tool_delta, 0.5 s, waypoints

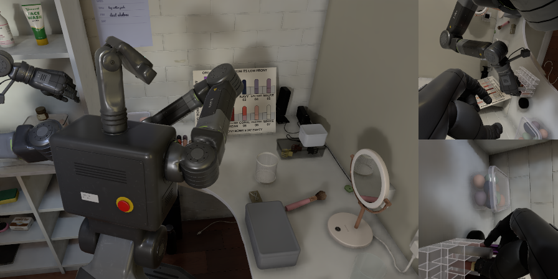R -207 769 1072, 42 80 43, -69 -3 73, 12, tips 15 28 124, 15 66 126, 7 43 71, -10 41 63, -22 39 57. L -467 511 956, 25 80 54, -95 10 29, 20, tips 15 -22 125, 16 -71 126, 6 -43 74, -10 -40 66, -21 -39 59. Base. Camera 862, 0 58 82, 100 1 0

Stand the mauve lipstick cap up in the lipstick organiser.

R491500489500500500501t500500500i500500500m499501503r500499503l501500502 L500500500500500500501t500500500i500500500m500500500r500500499l500500500 B500500500
